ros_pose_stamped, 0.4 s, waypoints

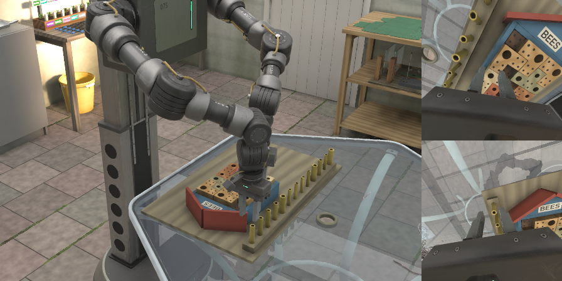R 572 -234 875, 0 1 -100, -100 2 0, 34. L 486 -42 857, 1 0 -100, -95 -32 -1, 30. Base. Camera 1184 -1312 1772, -50 72 -47, 82 57 1
right_pose: {position: {x: 0.5716, y: -0.2343, z: 0.8751}, orientation: {x: -0.700, y: 0.714, z: 0.002, w: 0.002}}
right_gripper: {position: 0.0335}
left_pose: {position: {x: 0.4857, y: -0.0418, z: 0.8569}, orientation: {x: -0.813, y: 0.582, z: -0.002, w: 0.002}}
left_gripper: {position: 0.0295}
base: {forward: 0.0000, left: 0.0000, turn_left: 0.000}

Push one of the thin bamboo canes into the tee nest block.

right_pose: {position: {x: 0.5717, y: -0.2334, z: 0.8750}, orientation: {x: -0.700, y: 0.714, z: 0.001, w: 0.002}}
left_pose: {position: {x: 0.5090, y: -0.0214, z: 0.8599}, orientation: {x: -0.974, y: 0.224, z: -0.003, w: 0.000}}
base: {forward: 0.0001, left: 0.0000, turn_left: 0.000}
